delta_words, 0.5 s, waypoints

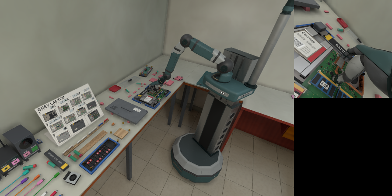R 113 905 1372, -1 100 -1, -87 0 50, 64, tips 16 7 124, 24 86 125, 6 85 125. Base. Camera 1737, 3 58 81, 100 -5 0

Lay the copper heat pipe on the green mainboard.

R up 15 close 10t500508500i500493500m500493500 B500500500
